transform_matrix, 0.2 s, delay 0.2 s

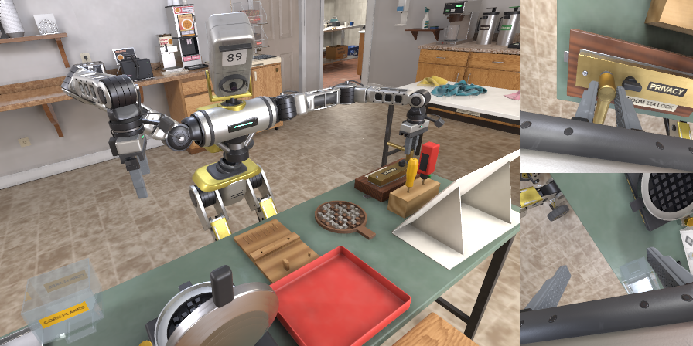R 330 -392 335, 0 0 -100, 96 -29 0, 110. L 369 605 127, -1 0 -100, -1 -100 0, 25. Base. Camera 1025 -470 671, -77 44 -47, 53 85 -8
right matrix: 0.286 0.958 0.000 0.330 0.958 -0.286 -0.001 -0.392 -0.001 0.000 -1.000 0.335; gripper: 0.110
left matrix: 1.000 -0.014 -0.013 0.369 -0.014 -1.000 0.004 0.605 -0.013 -0.004 -1.000 0.127; gripper: 0.025
base: 0.000 0.000 0.000

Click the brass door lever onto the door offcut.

left matrix: 1.000 -0.014 -0.014 0.368 -0.014 -1.000 0.004 0.604 -0.014 -0.003 -1.000 0.117; gripper: 0.000
